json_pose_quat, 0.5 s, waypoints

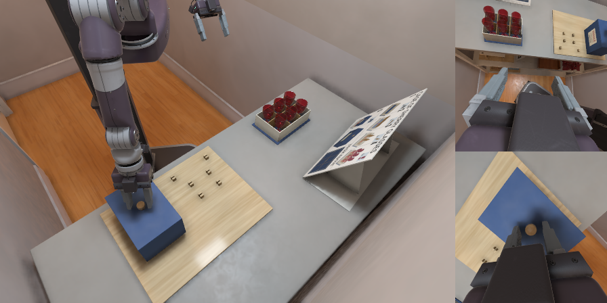R 30 -599 141, -2 -33 -94, -100 7 0, 46. L 316 8 301, 22 -65 -73, -90 -43 11, 94. Base. Camera 226 -985 845, 9 61 -79, 99 -13 1
{"right": {"position": [0.030, -0.599, 0.141], "rotation": [0.123, 0.672, -0.721, 0.114], "gripper": 0.046}, "left": {"position": [0.316, 0.008, 0.301], "rotation": [0.236, 0.797, -0.480, 0.281], "gripper": 0.094}, "base": [0.000, 0.000, 0.000]}

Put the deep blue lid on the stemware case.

{"right": {"position": [0.030, -0.602, 0.132], "rotation": [0.122, 0.671, -0.722, 0.113], "gripper": 0.006}, "left": {"position": [0.317, 0.008, 0.301], "rotation": [0.237, 0.797, -0.480, 0.281]}}
